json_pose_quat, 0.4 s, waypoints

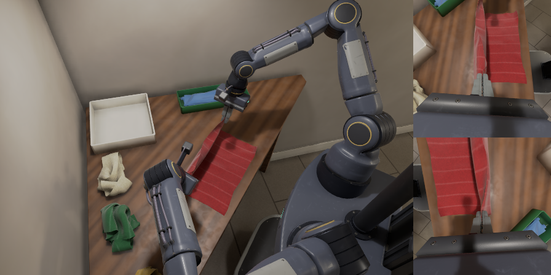R 493 -146 100, 7 21 -98, 100 3 8, 2. L 484 138 107, 8 -54 -84, -99 4 -13, 2. Base. Camera 223 521 889, 28 -55 -78, -87 -50 4
{"right": {"position": [0.493, -0.146, 0.100], "rotation": [0.048, -0.689, -0.717, -0.100], "gripper": 0.002}, "left": {"position": [0.484, 0.138, 0.107], "rotation": [0.159, 0.651, -0.704, 0.236], "gripper": 0.002}, "base": [0.000, 0.000, 0.000]}

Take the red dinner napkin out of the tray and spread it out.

{"right": {"position": [0.424, -0.147, 0.075], "rotation": [-0.036, -0.623, -0.771, -0.122], "gripper": 0.003}, "left": {"position": [0.406, 0.135, 0.080], "rotation": [-0.008, 0.528, -0.797, 0.292], "gripper": 0.003}}
